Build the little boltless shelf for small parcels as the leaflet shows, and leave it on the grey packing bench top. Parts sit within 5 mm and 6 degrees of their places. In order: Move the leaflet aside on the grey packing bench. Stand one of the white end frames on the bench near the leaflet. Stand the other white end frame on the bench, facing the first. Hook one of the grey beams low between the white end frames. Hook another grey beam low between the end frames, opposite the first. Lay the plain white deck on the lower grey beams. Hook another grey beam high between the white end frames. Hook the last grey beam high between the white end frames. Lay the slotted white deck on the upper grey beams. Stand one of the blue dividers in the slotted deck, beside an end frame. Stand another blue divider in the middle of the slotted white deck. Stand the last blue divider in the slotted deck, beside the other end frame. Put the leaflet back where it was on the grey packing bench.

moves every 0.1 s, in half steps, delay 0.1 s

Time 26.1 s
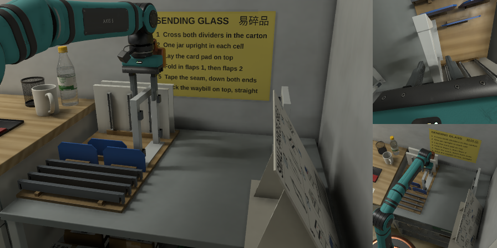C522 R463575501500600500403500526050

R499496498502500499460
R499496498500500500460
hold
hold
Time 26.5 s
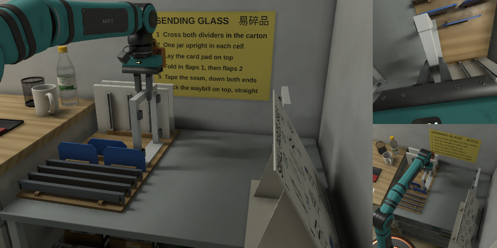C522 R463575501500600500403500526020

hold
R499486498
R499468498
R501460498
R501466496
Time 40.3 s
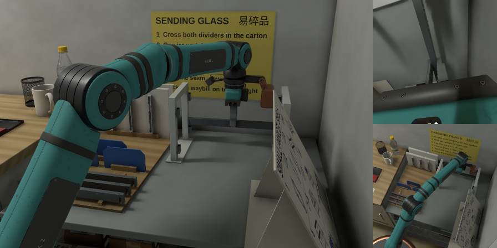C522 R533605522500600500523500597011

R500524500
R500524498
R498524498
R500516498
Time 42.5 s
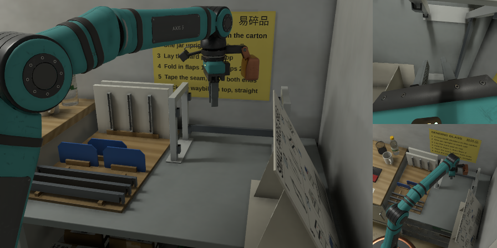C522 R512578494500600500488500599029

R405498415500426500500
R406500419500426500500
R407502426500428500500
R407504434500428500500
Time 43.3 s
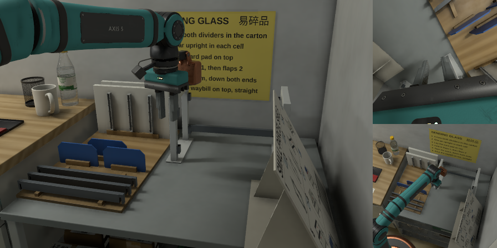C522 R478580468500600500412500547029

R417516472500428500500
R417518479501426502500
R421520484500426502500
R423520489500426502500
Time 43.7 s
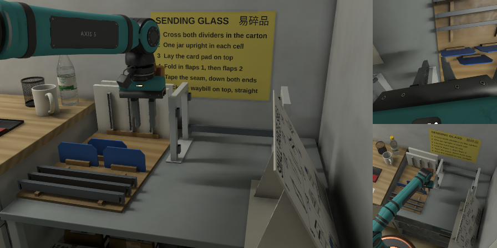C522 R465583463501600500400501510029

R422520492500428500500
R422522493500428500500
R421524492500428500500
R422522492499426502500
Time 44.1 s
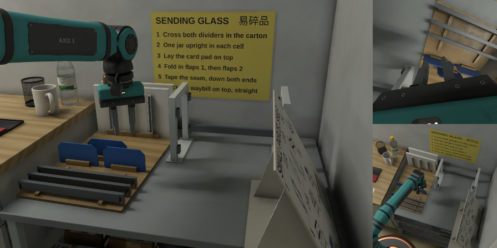C522 R450587462501600500408501460029

R423522492499426502500
R423522492499426502500
R423526492500428500500
R424534492500428500500
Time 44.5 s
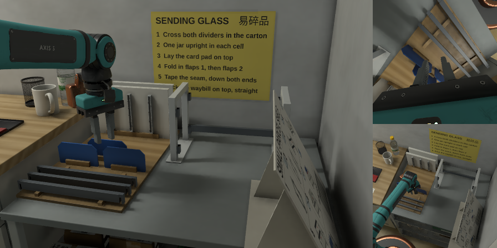C522 R437592461500600500435500424029

R430548493501434502500
R440558493499444503500
R461558496501464502500
R480550497500480500500
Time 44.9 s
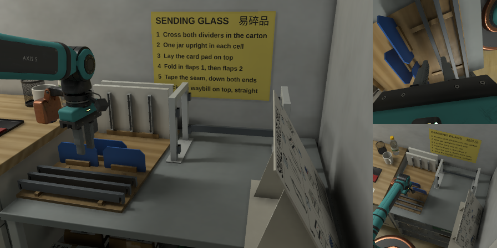C522 R426599460500600500466500406029

R493530498
hold
R499500498
hold
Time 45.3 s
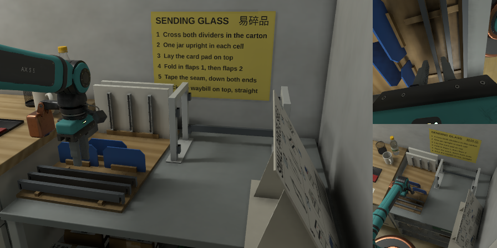C522 R423606460500600500474500403029

hold
R499526498
R499552498
R499566498
R499554498
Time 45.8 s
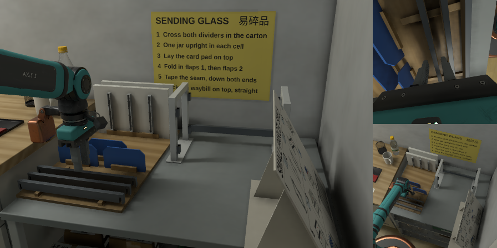C522 R423611460500600500474500403029

R499530498
R499512498501500502500
hold
hold
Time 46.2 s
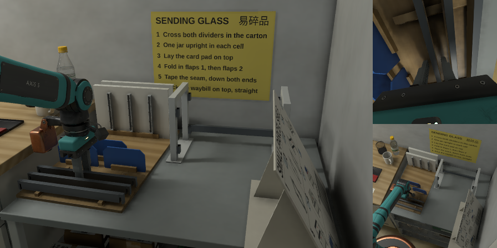C522 R423617460499600500474500403029

hold
R499498498500500500471
hold
hold
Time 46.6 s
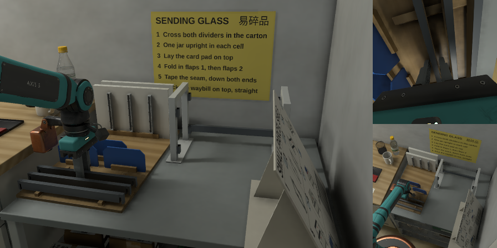C522 R423617460499600500474500403012

hold
R499492498
R499470498
R499444498
R499432498
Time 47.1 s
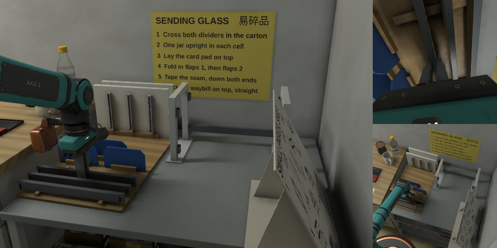C522 R423616460499600500474500403011

R499440498
R501464498
hold
R499494498
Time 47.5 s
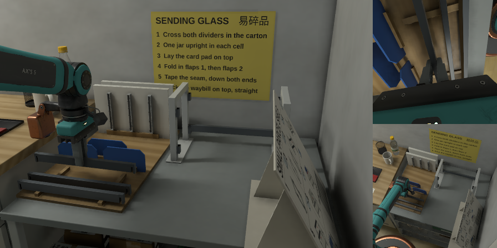C522 R423606460499600500474500403011

hold
hold
R499462498
R501426498
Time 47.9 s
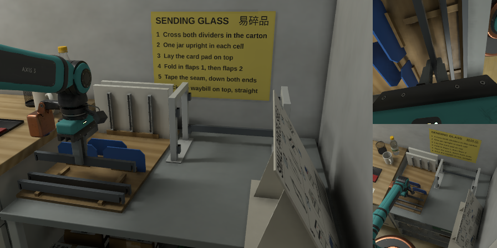C522 R423606460499600500474500403011

R502380499
R506360500
R520350507499502498500
R539352515499504498500
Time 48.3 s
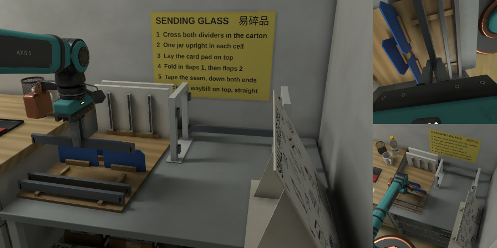C522 R423589460499600500474500403011

R567370528500508500500
R593394539500512500500
R618428550500514500500
R635456557499514498500
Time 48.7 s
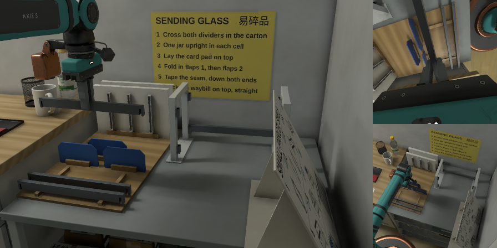C522 R433566464499600501471500404011

R642480561499514498500
R645492562499516498500
R645498561499516498500
R645500560499516498500
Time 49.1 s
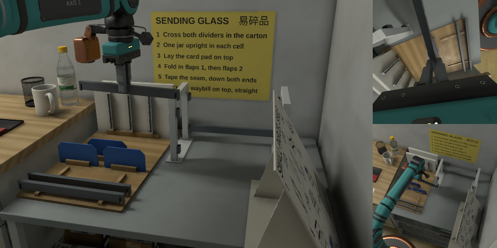C522 R457560475499600500462500407011

R645500559499516498500
R645500561501516497500
R645500560502516499500
R645500562502514499500
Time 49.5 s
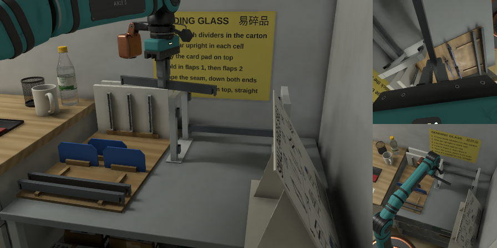C522 R485560487499600500452499412011

R645500559500514500500
R644502560499514498500
R642508561499516498500
R634522557501514497500
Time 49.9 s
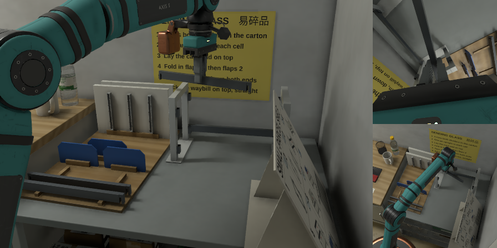C522 R508561496499600500446499416011

R595564540502510499500
R550608518
R510636500502498499500
R496642488500492497500
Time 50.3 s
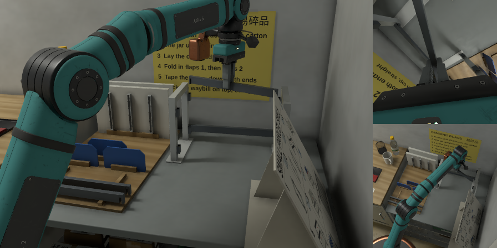C522 R527571505499600500440499420011

R491622472500476500500
R487596455500460500500
R486572442500450500500
R483558443500450500500
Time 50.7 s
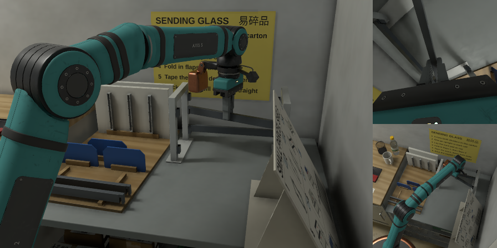C522 R526594501499600500450500413011

R487546453500460500500
R491532465500470500500
R494516479500484500500
hold
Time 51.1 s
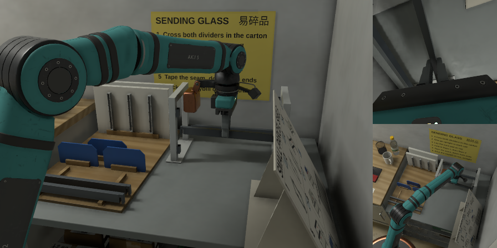C522 R524604492500600500476500403011

hold
hold
R497498486
R494500475
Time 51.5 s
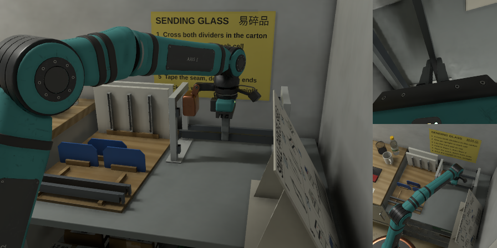C522 R524604491500600500477500403011

R492502463
R492502465
R492510473
R494516485
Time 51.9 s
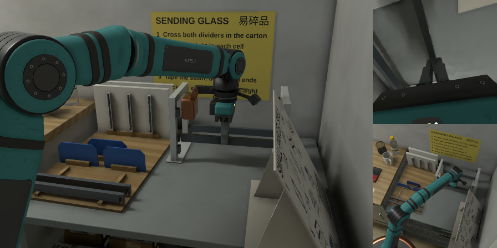C522 R523605486500600500477500403011

R496522493
R500522498
R500524500
R498522498
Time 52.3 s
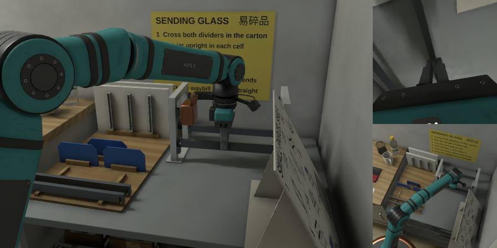C522 R522610485500600500477500403011

R498516498
R498506498500500500518
hold
hold
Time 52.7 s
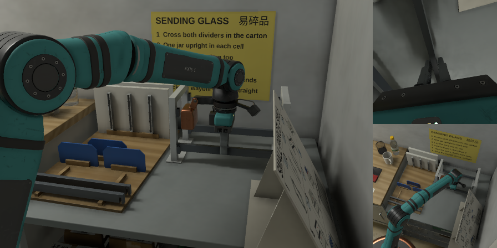C522 R522612484500600500477500403027

hold
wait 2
R500462502
R503426505
R514382517
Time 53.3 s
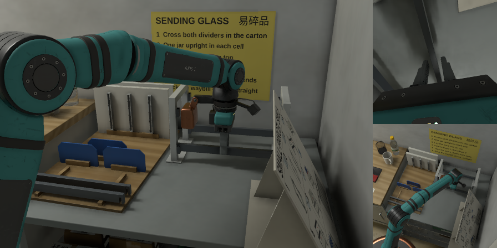C522 R522610485500600500477500403029

R519366529
R513358548
R492364563500500500507
R454384578
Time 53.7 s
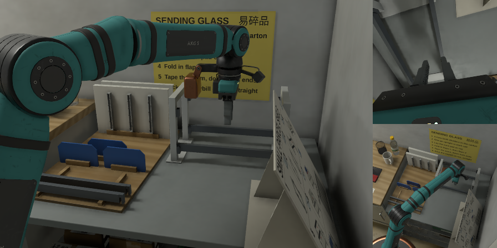C522 R525584492500600500477500403037

R422410588
R394434594502502500500
R384446596
R380452595
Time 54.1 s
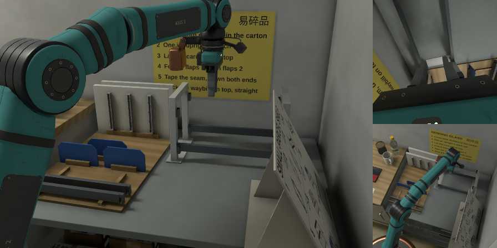C522 R512572506500600500477500403036

R381454596502502500500
R379460597
R379464597
R378470596502502501500
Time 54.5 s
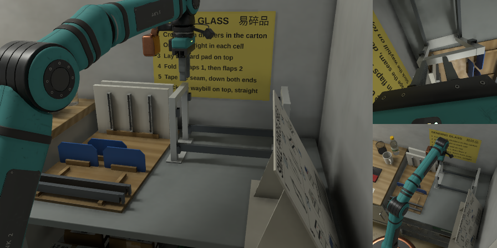C522 R491564523500600501476501403036

R380478598
R378488598
R382500596502502500500
R392522586
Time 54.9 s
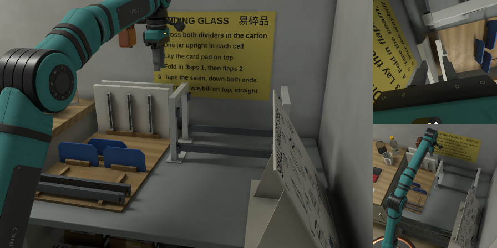C522 R470561541500600501475501403036

R412540568
R443548542502500501500
R471544522
R489526505
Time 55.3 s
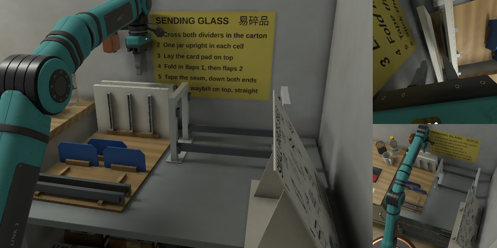C522 R455569553501600502474502403036

R498510499
hold
hold
hold
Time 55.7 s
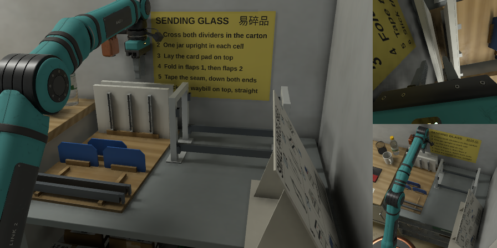C522 R454570553500600502474502403036

hold
hold
R503496495
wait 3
R499498498
hold
R499512498
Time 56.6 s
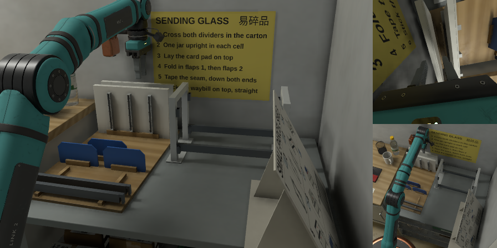C522 R455570553500600502474502403036

R499534498
R499560496
R501574496
R501570496
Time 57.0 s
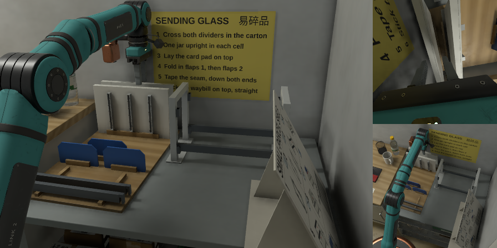C522 R455579553500600502474502403036

R501554498
R499532498
R499514496
hold
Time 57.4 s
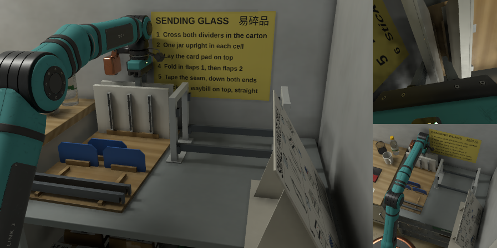C522 R455587553500600502474502403036

hold
hold
R501496498500500500464
hold
hold
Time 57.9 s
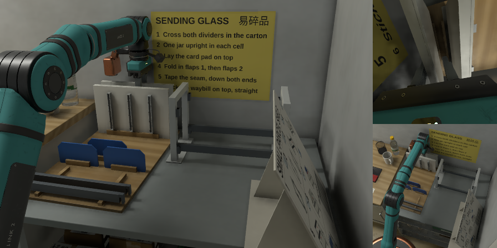C522 R455587553500600502474502403033

hold
R499498498
hold
R499486498
R499464498
R499448498
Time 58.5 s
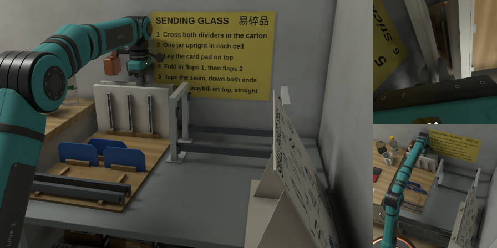C522 R455587553500600502474502403015

R501444496
R501460498
R501476498
hold
